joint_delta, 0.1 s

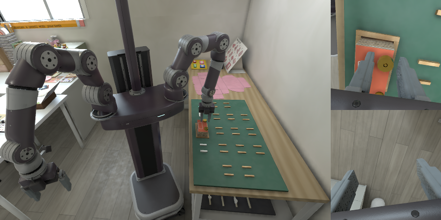R joints 38 11 43 93 0 34 -38, 340 -410 1034, 0 0 -100, 0 100 0, 94. L joints 97 30 50 113 1 -13 -123, 34 402 877, 0 0 -100, 43 90 0, 37. Torso joints 819. Base. Camera 792 -99 1621, -77 23 -59, 33 94 -5

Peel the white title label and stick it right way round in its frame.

L500485495513500508500500 B500500500
